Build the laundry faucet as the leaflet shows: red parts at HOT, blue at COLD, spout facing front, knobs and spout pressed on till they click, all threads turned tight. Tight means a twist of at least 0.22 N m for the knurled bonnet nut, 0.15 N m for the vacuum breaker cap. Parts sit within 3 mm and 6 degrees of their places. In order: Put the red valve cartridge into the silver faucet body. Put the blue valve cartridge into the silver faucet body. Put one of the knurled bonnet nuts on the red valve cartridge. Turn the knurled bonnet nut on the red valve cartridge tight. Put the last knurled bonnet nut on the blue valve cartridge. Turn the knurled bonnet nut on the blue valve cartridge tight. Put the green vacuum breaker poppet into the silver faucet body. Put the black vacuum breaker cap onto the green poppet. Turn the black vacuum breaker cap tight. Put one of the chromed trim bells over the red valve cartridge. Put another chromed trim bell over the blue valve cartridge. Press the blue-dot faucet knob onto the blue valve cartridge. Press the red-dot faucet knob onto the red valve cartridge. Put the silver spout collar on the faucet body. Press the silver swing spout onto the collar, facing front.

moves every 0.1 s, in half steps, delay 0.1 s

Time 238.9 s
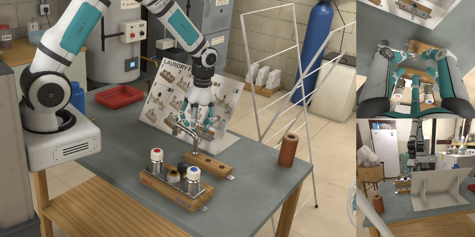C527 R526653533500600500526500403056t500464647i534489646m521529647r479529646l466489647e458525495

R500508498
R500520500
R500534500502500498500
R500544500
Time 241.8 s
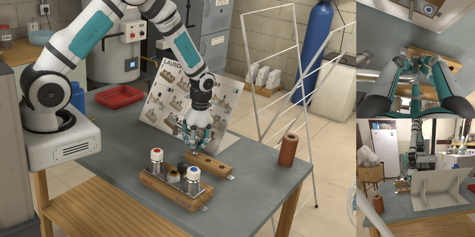C527 R526674534500600501526500403019t500485648i517495647m511514647r488516647l483494647e468534500

Ri494502500m499499499r503496500l501501499
Ri494501500r504495500
Rt500502499i497501498m497497498r502498499l505502498
Rt500511494i485505490m489486491r509488491l518506490
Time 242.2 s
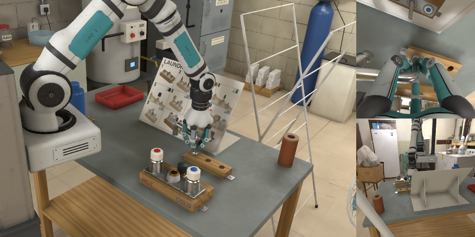C527 R526674534500600501526500403017t500483647i514495648m510513647r490513648l484494647e468534500

Rt500519488i475508480m483477482r515479481l529510481
R498494500t500523485i469510474m480473475r519474476l534512474
R500476498i470510476r518475477
R500458498500498500500m481474476
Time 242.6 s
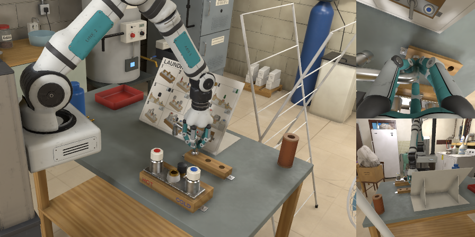C527 R526674534500600500526500403013t500486646i513496646m508511646r491512646l486495647e468534500

R499444496500492498500t500521486
R497442493501484496500
R493452484503476496500
R489468475503468496500
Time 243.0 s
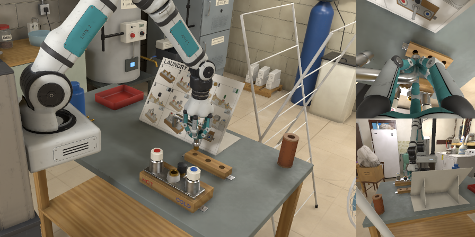C527 R526663533502600501534500406013t500486646i513496646m508510646r491512646l486495647e462529497

R486476467501464494500
R485478462501464494500
R482478458501464494500
R480480455499464494500
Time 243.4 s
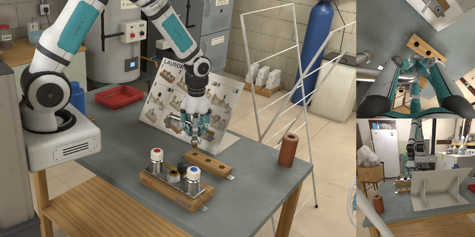C527 R523658526506600503558499418013t500486646i513496646m508510646r491512646l486495647e456523492

R480478455499464494500
R481478453499466494500
R481476453497466495500
R481476453495464495500
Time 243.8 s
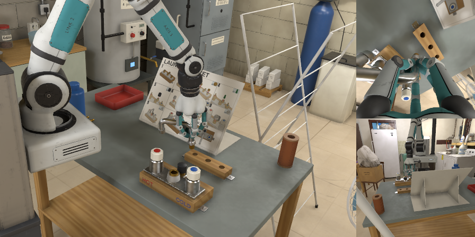C527 R519653516510599505577495437013t500486646i513496646m508510646r491512646l486495647e448519486

R481478453495464497500
R479480451494464499500
R479482451494464501500i471510478l533512473
R480482449494464501500
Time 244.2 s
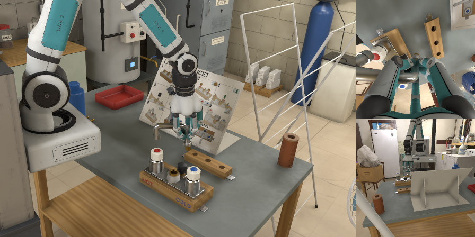C527 R515650508511599504590491457013t500486646i513496646m508510646r491512646l486495647e441515480

R480484449493464503500
R480486449495466505500
R480490449495466507500
R482494449493464507500
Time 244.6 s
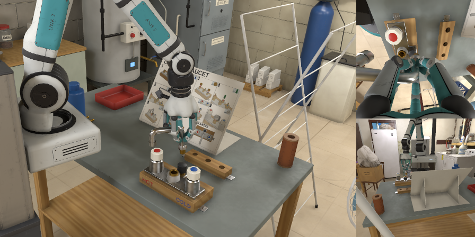C527 R511646497509600503598492484013t500486646i513496646m508510646r491512646l486495647e435513476

R482500456495464507500
R487504465496466507500
R491510474496466507500
R495518483497470505500
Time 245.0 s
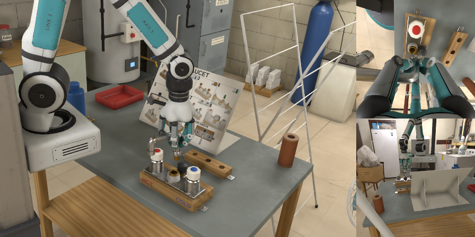C527 R507647487502600501599497514013t500486646i513496646m508510646r491512646l486495647e433513474

R499530494497482504500
R500536498r517475478l534511472
R500522500
hold
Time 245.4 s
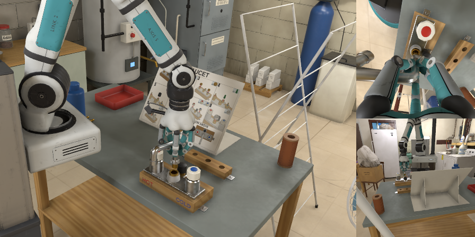C527 R506653485500600500597500525013t500486646i513496646m508510646r491512646l486495647e439514475

R496498497
hold
hold
R500498500
R500500500
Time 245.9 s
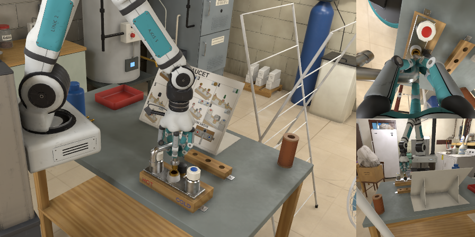C527 R506654485500600500597500525013t500486646i513496646m508510646r491512646l486494647e440514475

R500506500497498504500i472509478m480473475l534512472
R498508502495496503500
R498510502495496503500
R498510500
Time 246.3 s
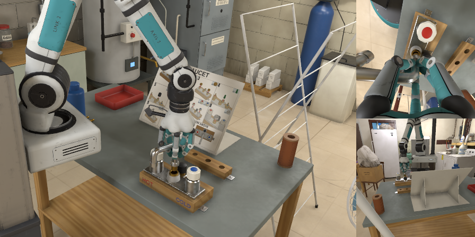C527 R506655486499600498596502527012t500486646i513496646m508510646r491512646l486495647e442515475

R500508498
R498508498
R498508498
R498510500
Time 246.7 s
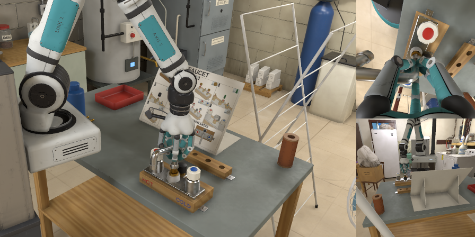C527 R506658486498600497596503527012t500486646i513496646m508510646r491512646l486495647e444516476

R500510500
R498510500
R498508498
R498508498
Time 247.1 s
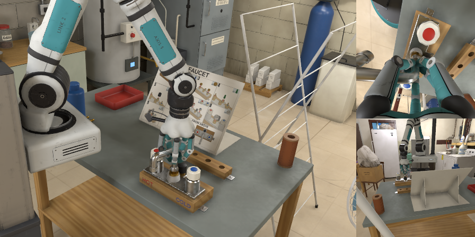C527 R506660486498600497596503527012t500486646i513496646m508510646r491512646l486495647e446517477

R500508500i472509479r516476479l535512471
R498510500
R498510498
R498510498
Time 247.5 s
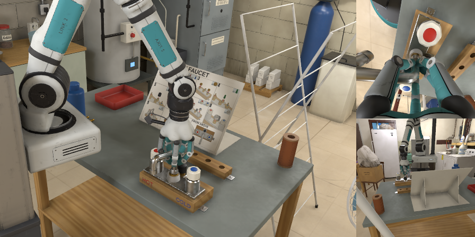C527 R506662486498600497596503527012t500486646i513496646m508510646r491512646l486494647e448517477

R498514500
R498516500
Ri470510476m480474476r518476477l532512475
R498510500
R498506500
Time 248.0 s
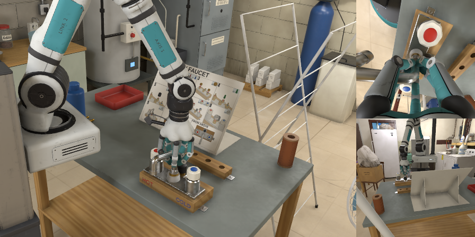C527 R506662486498600497596502527012t500486646i512496646m508510646r491512646l486494647e449517477

R498502500
R498496500
R498494500
hold
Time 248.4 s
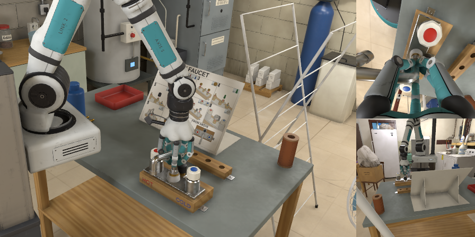C527 R506662486498600497596503527012t500486646i512496646m508510646r491512646l486495647e448517477

hold
R498498500
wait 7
Rt500518488i474508480m483477480r516478481l529510479
Rt500508496i488504493m492490493r507490494l513505493
R498496500t500499500i500500501m500500501r500500501l500500501
Ri501500500m500501500r500501500l499500500
Rm500500499r500500499
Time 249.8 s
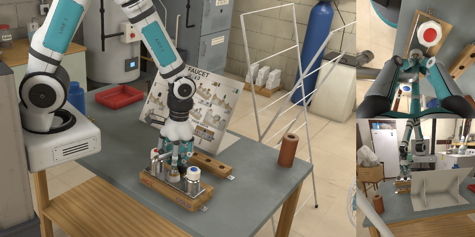C527 R506662486498600497596503527014t500485646i513496647m508511647r491512647l485494648e448517477

R500498500t500500499i500500499m500500499r500500499l500500499
Rt500498499i502499499m501501499r499501499l499500499
Rt500494499i507498499m504506499r497504499l494498498
R498498498t500489500i511496500m506509500r494508499l490497498
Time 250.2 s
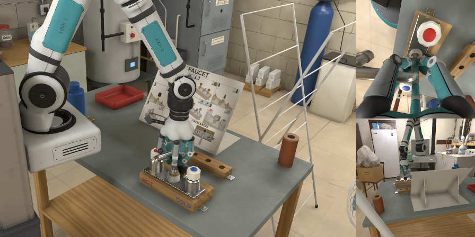C527 R506662486498600497596503527019t500482646i515495646m510513646r489514646l482493648e448517477

Rt500488501i512496500m508511500r493510500l488497498
Rt500488501i512496501m508510501r493510501l489497500
Rt500490501i511497501m507509501r494509501l491497501
Rt500494500l494498501
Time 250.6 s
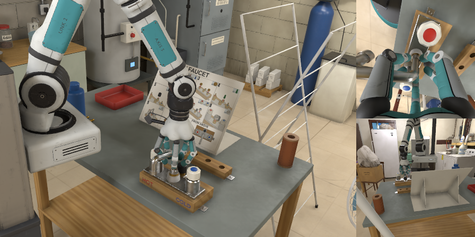C527 R506662486498600497596503527046t500468646i528491646m518524647r482525646l470490646e448517477

Rm502504500
hold
hold
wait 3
R498484500
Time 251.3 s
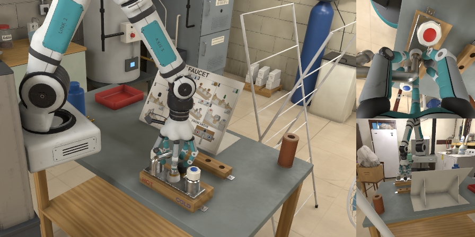C527 R506662486498600497596503527056t500464646i534489647m521529647r479529647l466489647e448517477

R498464500
R500438498
R500418498
R514420511504496489500
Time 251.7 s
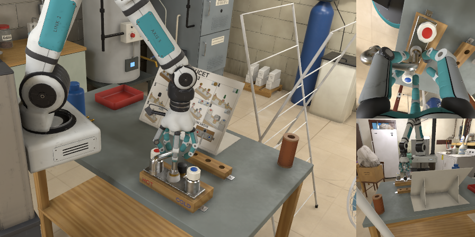C527 R506652486498600497596502527056t500464646i534489647m521529647r479529647l466489647e441515476

R535436529509492477500
R552452545510492471500
R563460553510492469500
R568464558511490467500
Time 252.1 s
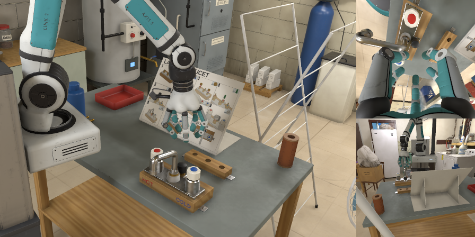C527 R515639493515599503594485531056t500464646i534489647m521529647r479529647l466489647e430512474

R565470560511490465500
R558476555511492465500
R549482549511492465500
R539486538511492464500
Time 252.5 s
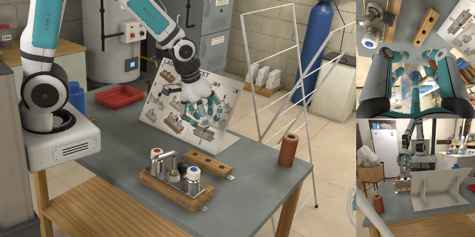C527 R530633506539591512584460536056t500464646i534489647m521529647r479529647l466489647e429512475

R531490531513494464500
R522494523513496464500
R516496513511496465500
R511498508511496467500
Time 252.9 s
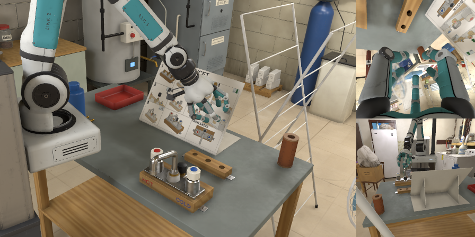C527 R537630513561577521569436534056t500464646i534489647m521529647r479529647l466489647e429512476

R505500507512498470500
R502500502509500477500
R498500500505500483500
R498500498
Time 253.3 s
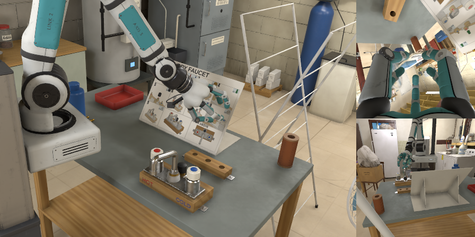C527 R539630514574562526555422531056t500464646i534489647m521529647r479529647l466489647e431512476

hold
hold
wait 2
R498498498500500498500
hold
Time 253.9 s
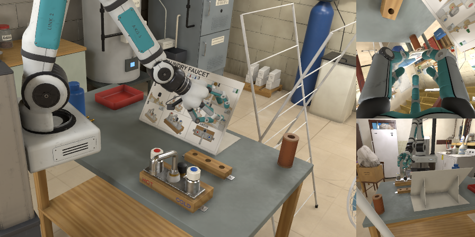C527 R539630514576560527553420530056t500464646i534489647m521529647r479529647l466489647e432513477

hold
hold
hold
hold
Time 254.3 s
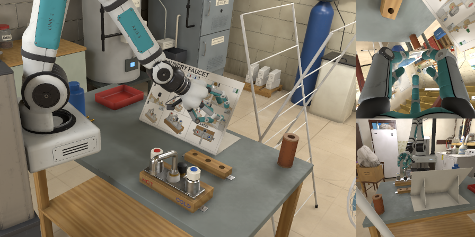C527 R538630514576559527552420530056t500464646i534489647m521529647r479529647l466489647e431513477

hold
hold
hold
hold
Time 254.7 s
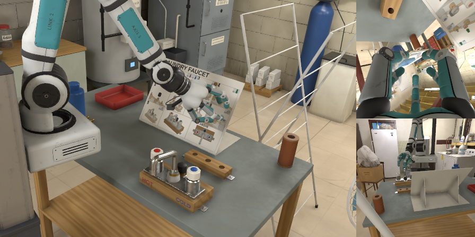C527 R538630514576559527552420530056t500464646i534489647m521529647r479529647l466489647e431513477

done
